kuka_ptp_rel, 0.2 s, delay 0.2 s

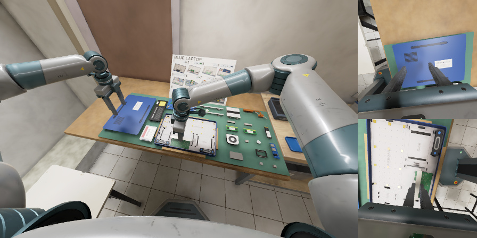R joints 94 13 -107 113 -93 74 18, 474 22 50, 0 0 -100, -99 14 0, 15. L joints 95 58 -99 100 -89 85 -56, 602 385 120, 0 0 -100, 99 -14 0, 76. Torso joints 725. Base. Camera 134 8 596, 65 5 -76, 8 -100 0

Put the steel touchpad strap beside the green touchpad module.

R: PTP_REL {A1 -0.42, A2 -0.19, A3 -0.22, A4 -0.50, A5 -0.30, A6 -0.13, A7 0.28}
R: GRIP(12.7)
